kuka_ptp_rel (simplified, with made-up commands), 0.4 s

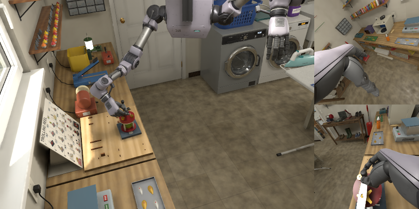R joints 35 23 59 65 -90 -16, 556 -306 183, -40 56 -72, 89 42 -17, 7, tips 15 30 124, 22 59 126, 5 45 62, -12 43 55, -28 40 51. L joints -23 142 75 -27 43 166, 592 425 635, 0 0 -100, -100 0 0, 96, tips 15 12 123, 26 -105 124, 5 -106 125, -16 -106 122, -40 -102 103. Torso joints 754. Base. Camera 1687 240 1127, -77 -24 -59, -24 97 -7

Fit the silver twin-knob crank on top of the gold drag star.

R: PTP_REL {A1 -0.16, A2 0.17, A3 1.04, A4 0.18, A5 -0.40, A6 0.80}
R: GRIP(0.0)
